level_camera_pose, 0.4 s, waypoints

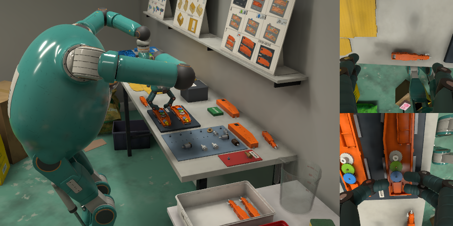R -50 624 1509, 0 100 2, -95 0 -30, 22, tips 0 -20 129, 12 19 131, -12 19 131. L -137 555 1726, -1 100 0, 30 0 -95, 126, tips 0 75 145, 12 -74 147, -12 -74 147. Base. Camera 661, -1 39 92, 100 2 0
R488656627500600502405500470022t500500500i500500500m500500500 L466639682499600500530500405126t500500500i500500500m500500500 B500500500

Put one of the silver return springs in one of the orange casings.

R489655626500600501405500470020t500502499i500499499m500498499
